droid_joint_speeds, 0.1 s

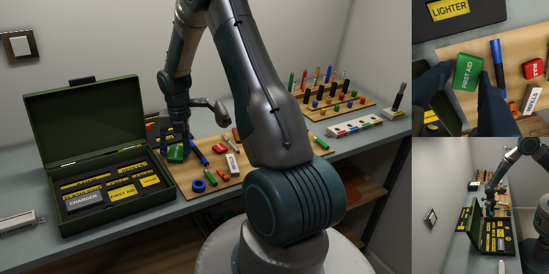R joints 1 43 106 -9 34 -143, 554 -34 894, -5 -9 -99, -50 -86 10, 57. Torso joints 244. Base. Camera -265 309 1572, 73 -37 -57, -44 -90 2

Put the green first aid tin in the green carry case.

[0.00, 0.02, 0.00, 0.00, -0.02, 0.01, 0.37, 0.000, 0.000, 0.000, 0.00]
